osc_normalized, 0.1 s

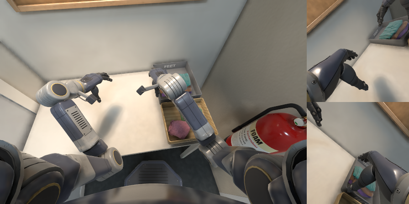R 510 -3 1020, 25 8 -97, 93 27 26, 96, tips 15 -12 123, 21 105 125, 4 106 125, -12 107 121, -28 104 102. L 475 240 1021, 24 -9 -97, -91 33 -26, 96, tips 15 12 123, 21 -106 124, 4 -106 125, -13 -107 121, -28 -104 103. Base. Head 0 58. Camera 102 0 1508, 53 0 -85, 0 -100 0

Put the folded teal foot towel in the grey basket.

[-0.031, 0.062, 0.005, 0.001, 0.001, -0.006, -1.00, 0.000, 0.000, 0.000, 0.000, 0.000, 0.000, 0.000, 0.000, 0.000, 0.000, 0.000, 0.000, 0.000, 0.000, 0.000, -0.039, 0.097, 0.004, -0.002, -0.004, -0.010, -1.00, 0.000, 0.000, 0.000, 0.000, 0.000, 0.000, 0.000, 0.000, 0.000, 0.000, 0.000, 0.000, 0.000, 0.000, 0.000, 0.000, 0.000, 0.000, 0.000, 0.000]
